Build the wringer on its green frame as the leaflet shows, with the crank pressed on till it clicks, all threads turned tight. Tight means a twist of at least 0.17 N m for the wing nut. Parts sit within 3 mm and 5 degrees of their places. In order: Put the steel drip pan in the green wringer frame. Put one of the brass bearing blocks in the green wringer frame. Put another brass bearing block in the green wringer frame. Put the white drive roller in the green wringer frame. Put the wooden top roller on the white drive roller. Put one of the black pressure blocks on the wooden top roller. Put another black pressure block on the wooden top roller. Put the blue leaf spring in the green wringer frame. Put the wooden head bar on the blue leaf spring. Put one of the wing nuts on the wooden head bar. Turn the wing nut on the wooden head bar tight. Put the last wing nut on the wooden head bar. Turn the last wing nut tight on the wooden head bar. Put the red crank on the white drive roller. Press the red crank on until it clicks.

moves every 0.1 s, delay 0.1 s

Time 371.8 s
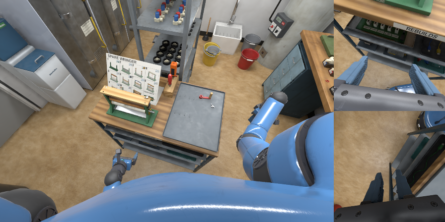C559 R635699351499600501408500460030e583639290 L438717302501574567599508489094e452641192

B533533538
B532532538
B529529535
B524524529
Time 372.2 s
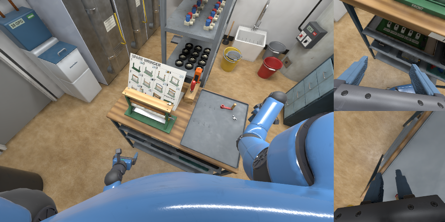C560 R637698349501600500408500460030e585638288 L441718301502574567599507489094e456641189

B516516521
B508507511
hold
hold
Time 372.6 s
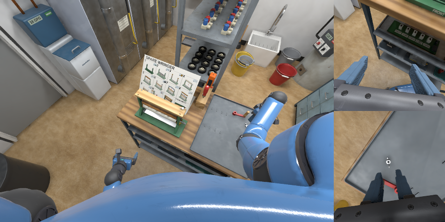C559 R637698350501600500408501460030e585638289 L440718301502574567599507489094e455641190

hold
hold
hold
R497501501 B500500500
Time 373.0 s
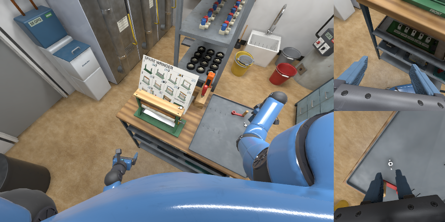C559 R636699350500600500408500460030e583638290 L439718302502574567599507489094e453641191

R499510500
R501520499
R502525498
R501523499
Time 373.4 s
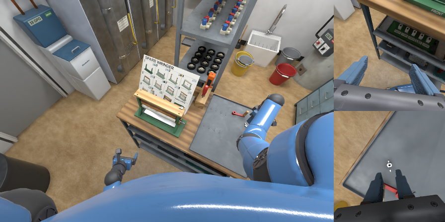C559 R636706350500600500408500460030e584638290 L440718301502574567599507489094e454641191

R500513500
R499503500
hold
hold
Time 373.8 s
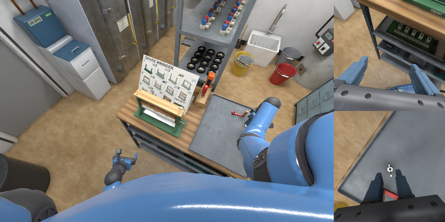C559 R636710349500600500408500460030e584638290 L440718301502574567599507489094e454641191

hold
hold
R501500500
R501500500
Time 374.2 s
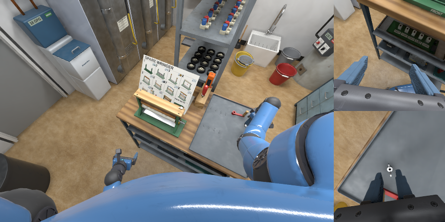C559 R636710349500600500408500460030e584638291 L440718301502574567599507489094e454641191

hold
hold
R499507500
R498515500499501500500
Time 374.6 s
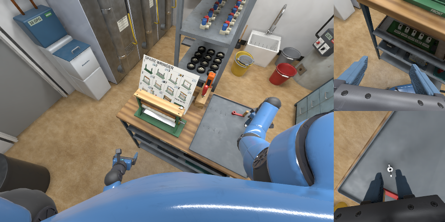C559 R637710349500600500408500460030e584638290 L440718301502574567599507489094e454641191

R498520500
R500520500500500500500
R500516500
R500511500
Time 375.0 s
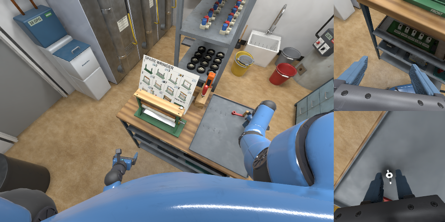C559 R636719349500600499408500461030e586636293 L440718301502574567599507489094e454641191

hold
R499501499
hold
R500500500
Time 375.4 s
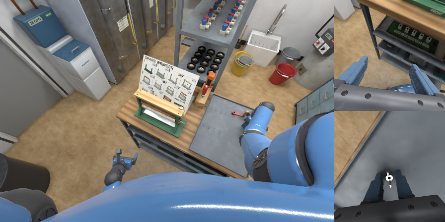C559 R636721349500600499408500461030e586636293 L440718301502574567599507489094e454641191

hold
R500500500500500500470
hold
hold
hold
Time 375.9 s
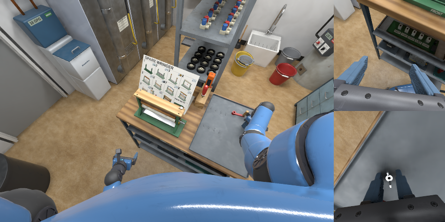C559 R636721349500600499408500461030e586636293 L440718301502574567599507489094e454641191

hold
hold
R500498500
R500488500
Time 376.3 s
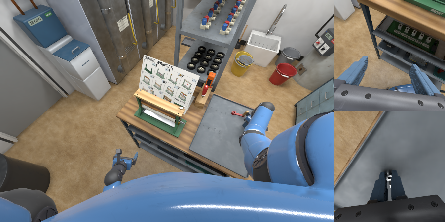C559 R636721349500600499408500461014e586636293 L440718301502574567599507489094e454641191

R499477500
R496465502500499500500
R488460504500497500500
R470466510500492500500
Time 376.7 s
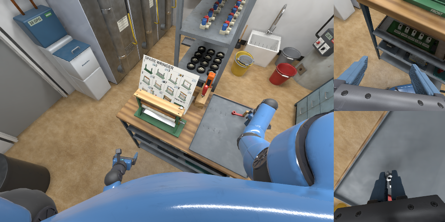C559 R635711350500600500408500460014e583638291 L440718301502574567599507489094e454641191

R453477515499486501500
R444485518499480501500
R442490519500475501500
R442493519500473501500
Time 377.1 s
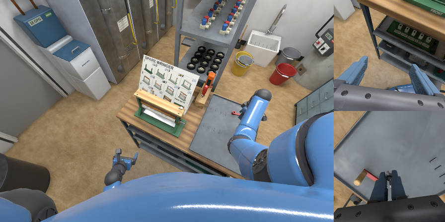C559 R614699357500600499421500439014e571643289 L440718301502574567599507489094e454641191

R442492518500472500500
R442491517500472500500
R442491516499472501500
R442489514499472501500
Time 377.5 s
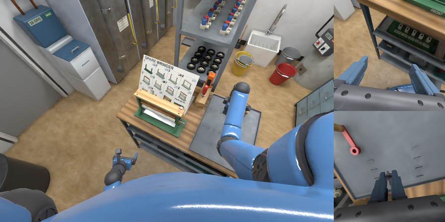C559 R588696364501600499454500411014e562645290 L440718301502574567599507489094e454641191

R442488514500472501500
R442488512500472501500
R442486512500472501500
R442485510500472501500
